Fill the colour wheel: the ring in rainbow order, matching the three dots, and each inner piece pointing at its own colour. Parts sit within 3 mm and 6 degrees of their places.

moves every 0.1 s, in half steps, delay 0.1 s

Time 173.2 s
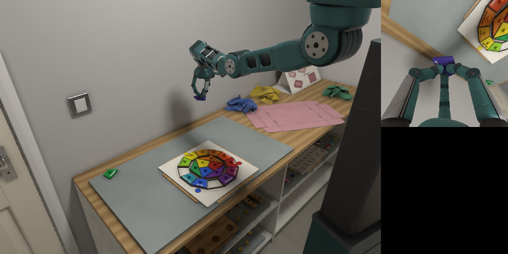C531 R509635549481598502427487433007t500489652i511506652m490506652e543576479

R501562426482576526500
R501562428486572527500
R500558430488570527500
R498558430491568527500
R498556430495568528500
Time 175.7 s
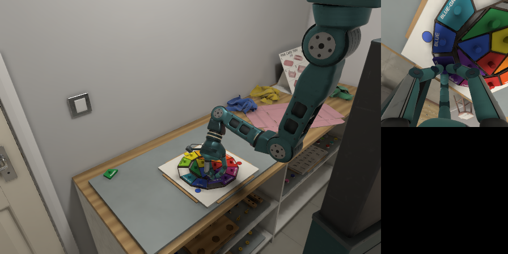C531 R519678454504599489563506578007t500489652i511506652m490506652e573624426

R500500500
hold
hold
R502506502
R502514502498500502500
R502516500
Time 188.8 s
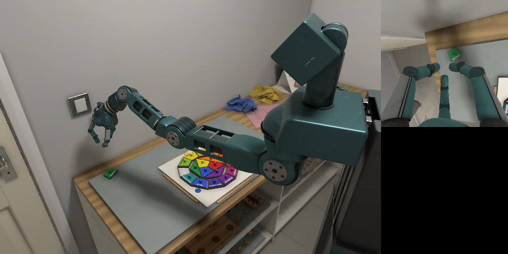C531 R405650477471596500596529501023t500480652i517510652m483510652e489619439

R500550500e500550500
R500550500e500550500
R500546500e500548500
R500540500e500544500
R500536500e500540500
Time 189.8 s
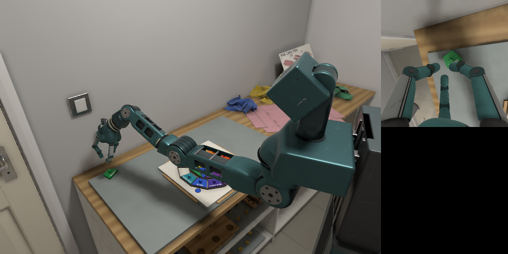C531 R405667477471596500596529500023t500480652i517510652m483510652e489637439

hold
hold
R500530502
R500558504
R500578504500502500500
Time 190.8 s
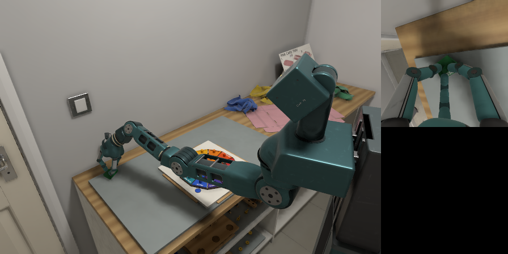C531 R405685477471596500596529500013t500486652i514508652m487508653e490647438

Rt500505500i496498500m504497500
Rt500499500i498499500m501500500
Rt500505497i494496496m506496496
Rt500510494i488493492m512493492
Rt500514493i484491490m516490490
hold
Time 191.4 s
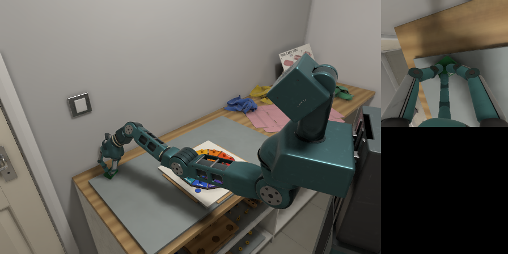C531 R405686477471596500596529500008t500488652i511506652m490506652e491648438

R500490500
R500474500
R500470500
R500480500
hold
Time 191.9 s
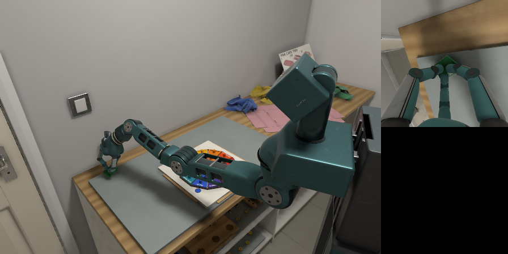C531 R405682477471596500596529500007t500489652i511506652m490506652e490646439

hold
hold
hold
R500494500e500490500
R500484500e500482500
R500474500e500474500
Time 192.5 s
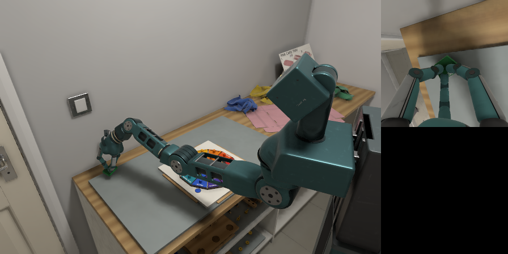C531 R405680478471596500596529500007t500489652i511506652m490506652e490644439

R500470500e500470500
R500462500e500462500
R500454500e500456500
R500446500e500452502
R500450500e500454502
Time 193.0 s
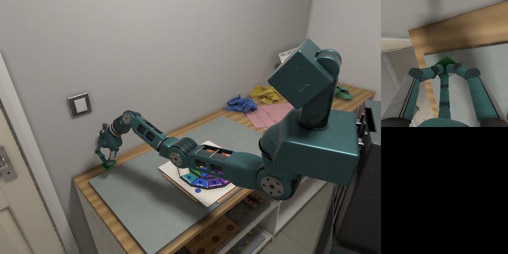C531 R405670478471596500596529500007t500489652i511506652m490506652e490633439

R500456500e500458500
R500462500e500462500
R500464500e500464500
R500466498e500464500
R500458498e500458500
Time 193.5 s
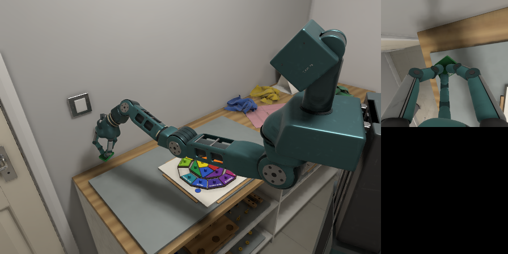C531 R405660478471596500596529500007t500489652i511506652m490506652e490623439

R500454500e500454500
R500456500e500456500
R502456500e500458500
R500458500e500456500
R500456500e500454500
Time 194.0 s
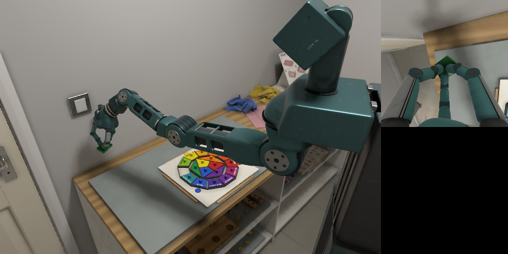C531 R405648478471596500596529500007t500489652i511506652m490506652e490612439

R500454500e500454500
R500454500e500456500
R500458500e500458500
R500460500e500460500
R500460500e500460500
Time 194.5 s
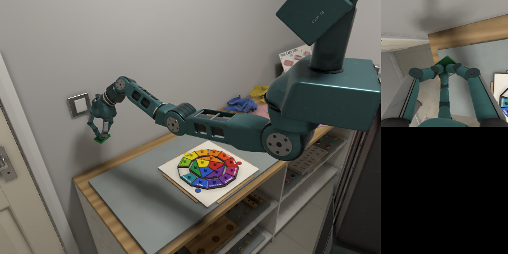C531 R405637478471596500596529500007t500489652i511506652m490506652e490600439

R500458500e500458500
R500456500e500458500
R500462500e500462500
R500464500e500464500
R500464500e500464500
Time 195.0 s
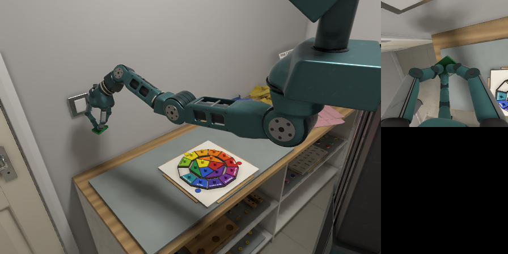C531 R405627478471596500596529500007t500489652i511506652m490506652e490590439

R500464500e500464500
R500464498e500464500
R500460498e500460500
R500456500e500456500
R500456500e500456502
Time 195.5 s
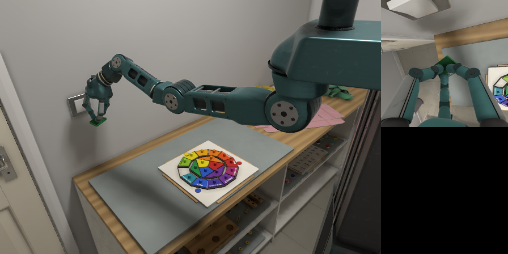C531 R405617477471596500596529500007t500489652i511506652m490506652e490580439

R502460500e500460500
R500458500e500458500
R500458500e500458500
R500460500e500460500
R500468500e502464500
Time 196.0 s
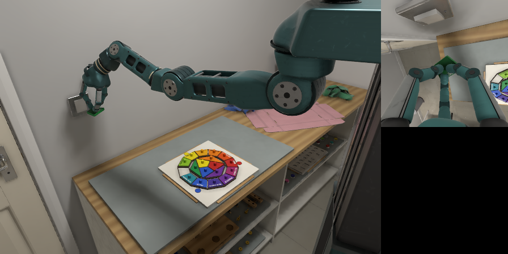C531 R405606478471596500596529500007t500489652i511506652m490506652e490569439

R500476500e502470500
R500484500e502480500
hold
hold
R500498500
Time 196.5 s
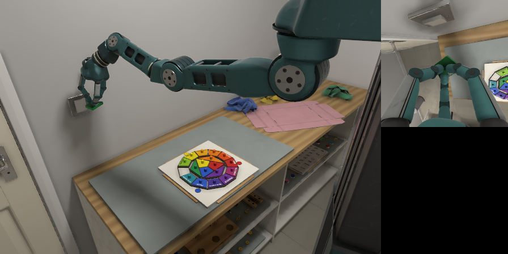C531 R405601478471596500596529500007t500489652i511506652m490506652e490565439

Ri486490491m515490491
Ri486490491m515490491
R502498500500498500500i486490491m515490491
R508508499502492496500i486490491m515490491
R518524498507482491500i486490491m515490490
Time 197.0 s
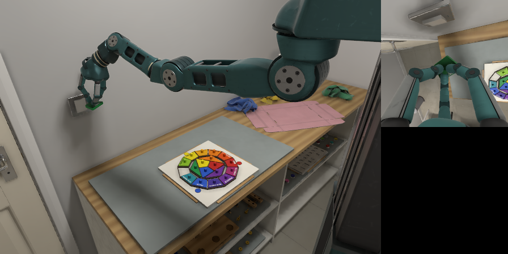C531 R405601478471596500596529501007t500489652i511506652m490506652e490565439

R535542495513464485500i486490491m515490490
R549556494520446482500i486490491m515490490
R561568493522430480500i486490491m514490490
R565574494524422480500i486490491m514490490
R566576498524418482500i486490491m514490491
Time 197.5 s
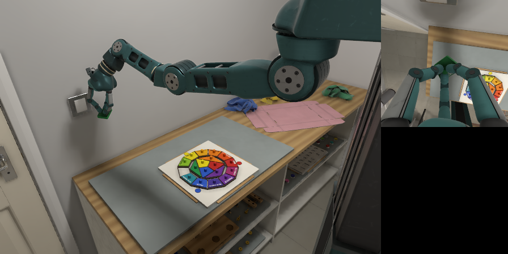C531 R417615477484599506588512545007t500489652i511506652m490506652e493570440

R564576500524418484500i486490491m514490491
R560576501525416488500i486490491m514490491
R558580503525416490500i486490491m514490491
R556580507523416490500i486490491m514490491
R555578509523416492500i486490491m514490491
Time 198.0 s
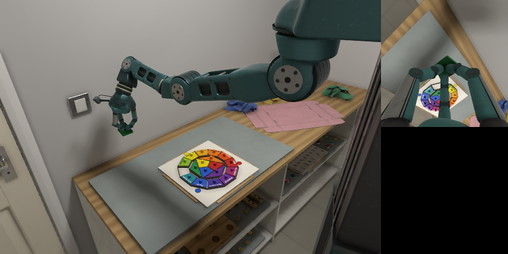C531 R433635478486597518534488593007t500489652i511506652m490506652e497580441

R553576509521414494500i486490491m514490491
R553578511519414494500i486490491m514490491
R553572511517414493500i486490491m514490491
R555570509515414493500i486490491m514490491
R557562509512414495500i486490491m514490491
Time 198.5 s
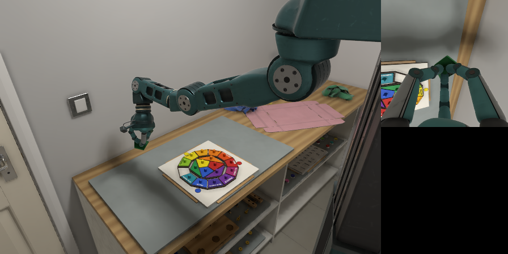C531 R445653480477595520467473590007t500489652i511506652m490506652e501587440

R560556507509412493500i486490491m514490491
R564548502503412488500i486490491m514490491
R566540498499412484500i486490491m514490491
R571532494498412476500i486490491m514490491
R573526489499412470500i486490491m514490491
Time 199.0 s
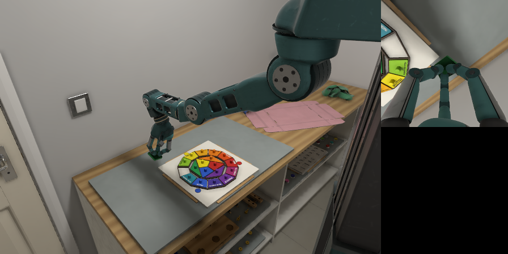C531 R463668482475597503409475532007t500489652i511506652m490506652e507596439

R570518484501416464500i486490491m514490491
R570518480504420458500i486490491m514490491
R560518477512428457500i486490491m514490491
R553522475516438461500i486490491m514490491
R538526477517456471500i486490491m514490491
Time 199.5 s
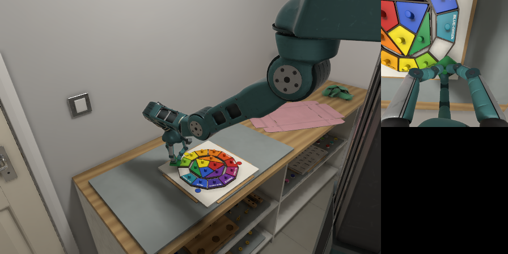C531 R482674478509600501407509464007t500489652i511506652m490506652e511610427

R526528482514472483500i486490491m514490491
R511520491509486493500i486490491m514490491
R504510496i486489491m514490491
Ri486489491m514490491
Ri486489491m514490491
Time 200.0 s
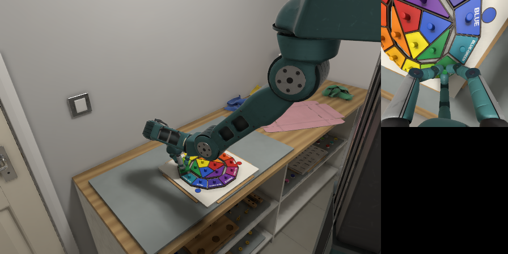C531 R487678475519597512417522449007t500489652i511506652m490506652e514615420

Ri486489491m514490491
R498506500500500498500i486489491m514490491
R498512500500500496500i486489491m514490491
R500514500i486489491m514490491
R500512500t500511494i488491492m512491492
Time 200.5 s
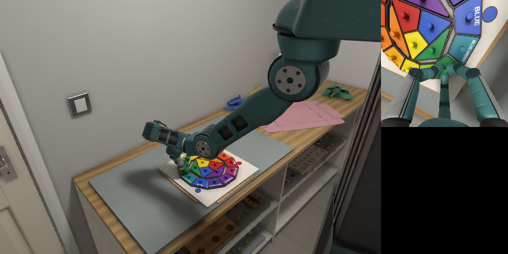C531 R487680475521597512417524449007t500489652i511506652m490506652e512614421

R500510500t500505498i495496497m505496497
R500510500t500499500i501500500m499500500
R500508500t500499500
R500506500t500498500i501501500m499501500
Rt500498500i502501500m498501500
